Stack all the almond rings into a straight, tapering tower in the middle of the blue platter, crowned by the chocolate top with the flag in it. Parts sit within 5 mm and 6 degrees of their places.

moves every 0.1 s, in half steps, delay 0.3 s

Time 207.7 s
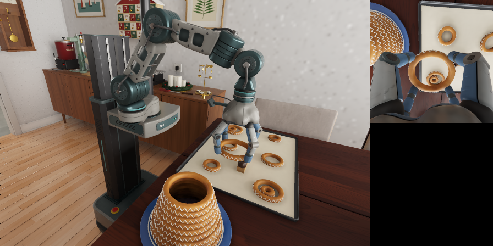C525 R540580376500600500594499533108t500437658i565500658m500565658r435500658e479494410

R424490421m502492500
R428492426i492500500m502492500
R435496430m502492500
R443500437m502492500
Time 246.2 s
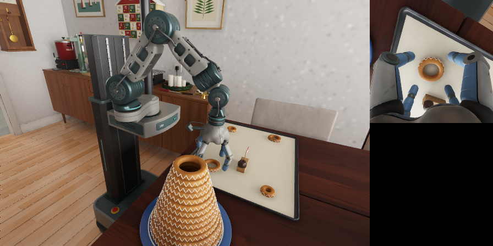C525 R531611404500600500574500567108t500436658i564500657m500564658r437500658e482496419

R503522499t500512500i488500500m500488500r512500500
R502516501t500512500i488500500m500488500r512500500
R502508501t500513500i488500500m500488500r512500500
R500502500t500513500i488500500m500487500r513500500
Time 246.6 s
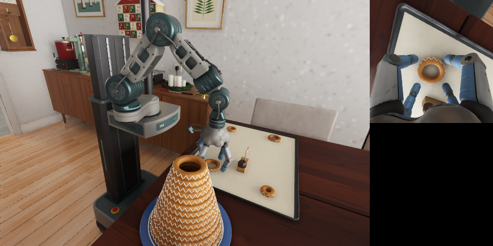C525 R532615404500600500574500567083t500449658i551500658m500551658r449500658e483498418

Rt500502499i498500499m500497499r503500499
Rt500503498i494500498m500493498r507500498
Rm500493497
Rr506500498
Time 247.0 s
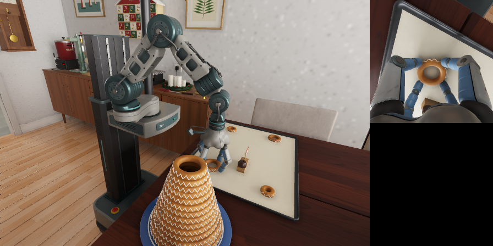C525 R532615404500600500574500567068t500457659i544500658m500544659r456500659e484498418

R500496500
R500486500
R500474500
R500454500
R499434497
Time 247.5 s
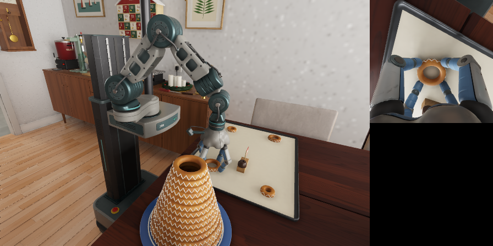C525 R532615404500600500574500567068t500457657i544500657m500544657r457500658e483498418

R497412493
R496400488
R492398479
R486402465
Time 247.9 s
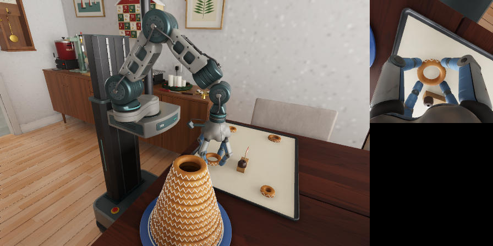C525 R532604404500600500574500567068t500457657i544500658m500544657r457500657e476492420

R480408449
R474418436
R472430425
R467440418
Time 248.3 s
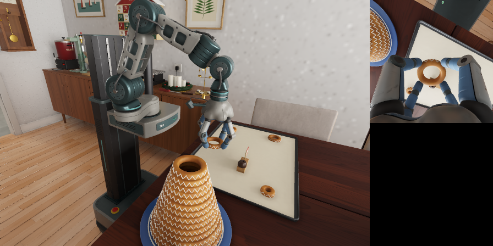C525 R529582398501600500574499567068t500457657i544500658m500544657r457500657e466487421

R464452411
R462460407
R464468404e498514466
R462472403e501518461
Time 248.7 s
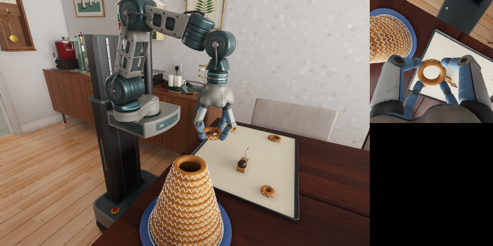C525 R523567382500600501574499567068t500457657i544500658m500544657r457500657e462487418

R462480407e502518459
R464486411
R468492420
R474498429
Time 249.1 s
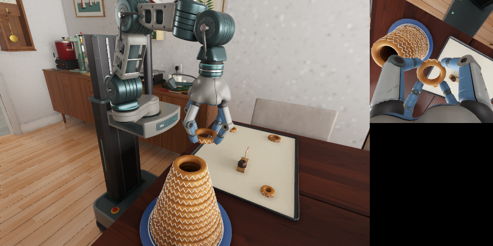C525 R514561361500600501574499567068t500457657i544500657m500544657r457500657e463490409

R478504441
R482510453
R489518472
R495524485
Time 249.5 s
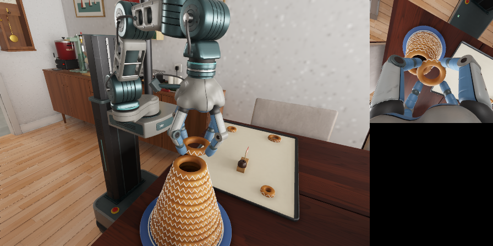C525 R508559344500600501574499567068t500457657i544500658m500544657r457500657e464494400

R499522494
R500514500
R500506500
R500502500
